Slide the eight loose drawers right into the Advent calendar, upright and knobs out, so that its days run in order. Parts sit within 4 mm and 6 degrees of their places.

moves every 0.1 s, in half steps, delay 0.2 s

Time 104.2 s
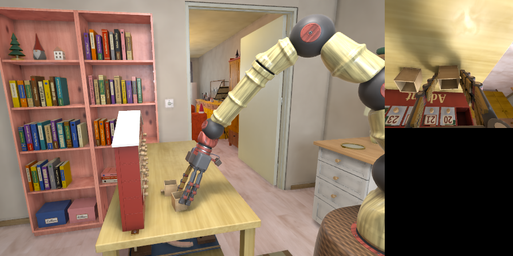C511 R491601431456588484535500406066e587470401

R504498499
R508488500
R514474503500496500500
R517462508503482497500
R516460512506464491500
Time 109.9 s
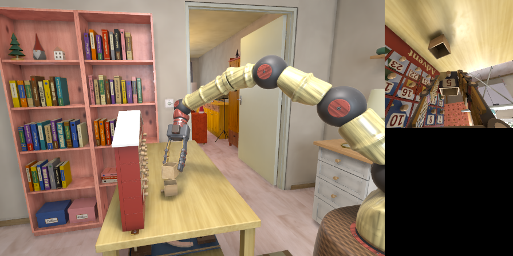C511 R481577449481578440595499469049e569492426

R491446535497566505500
R493444535497566505500
R492442539497564505500
R488438540497562505500
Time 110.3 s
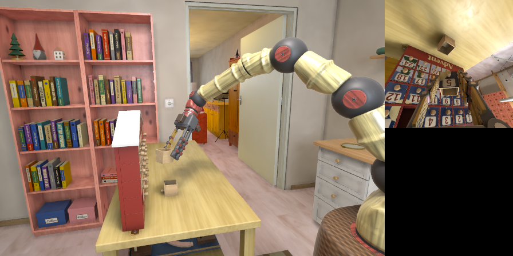C511 R479565457452575454569500428049e582479422

R484438541499548504500
R479442536501528502500
R477458525501512502500
R477478511500504502500
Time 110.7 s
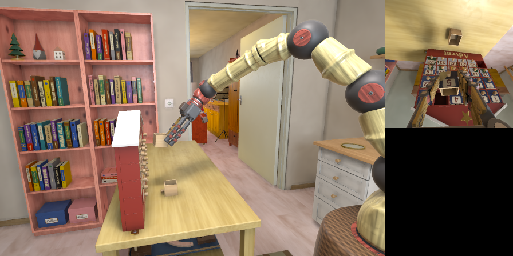C511 R476552466436572475536500407049e591470414

R483492502
R490494498
R499498496
hold
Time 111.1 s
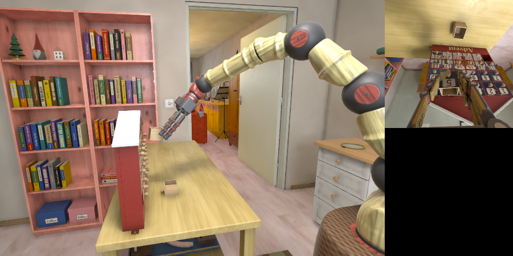C511 R471547469435572477533499406049e590470415

hold
hold
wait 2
R497500497
R491502496
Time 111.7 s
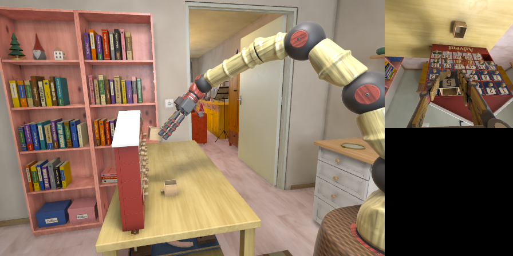C511 R471547468434572477533500406049e590471415

R487504495
R485504492
R485502492
R489502495
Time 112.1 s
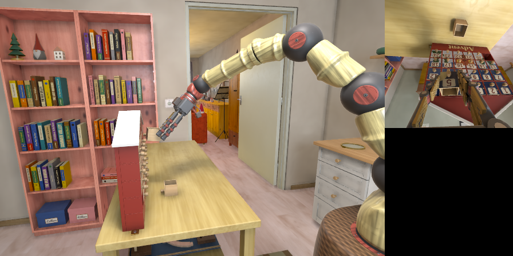C511 R468548468435572477533500406049e588471415

R490502498
R492504498
R496506501
R497508503
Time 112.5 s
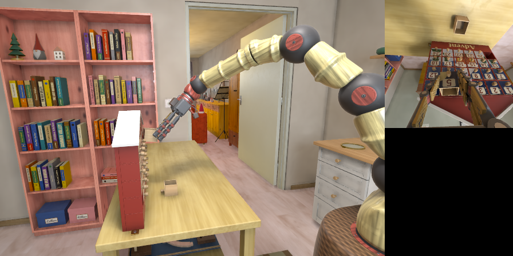C511 R465548467435572477533500406049e586473415

R498502501501504496500
R493500496504510491500
R486494490505514489500
R480492489505516489500
